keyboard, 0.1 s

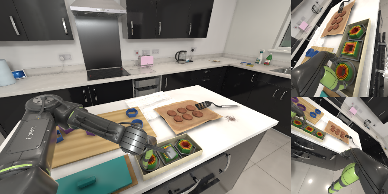R 418 243 153, 0 100 0, -16 0 99, 96, tips 15 -12 123, 21 106 124, 4 106 125, -13 107 122, -28 104 102. L 14 456 335, -2 100 -1, -35 -1 -94, 55, tips 15 -10 124, 24 -81 125, 6 -79 125, -10 -43 56, -22 -42 51. Base. Camera 1440, 0 46 89, 100 0 0

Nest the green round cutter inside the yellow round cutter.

L> z6 thumb 0 2 0 index 0 -2 0 middle 0 -2 0
